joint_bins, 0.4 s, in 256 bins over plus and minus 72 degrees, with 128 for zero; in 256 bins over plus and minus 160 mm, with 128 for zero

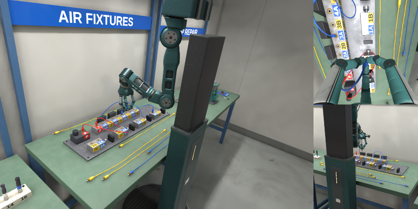R joints -31 -10 132 -40 -105 -135, 303 48 184, -9 -11 -99, -83 55 1, 6, tips 0 -10 150, 10 6 150, -11 6 151. Torso joints 831. Base. Camera -462 875 730, 50 -76 -41, -80 -59 12

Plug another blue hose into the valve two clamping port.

128 135 109 116 142 179 51 128 128 128 128 128 128 128 128 128 128 128 128 128
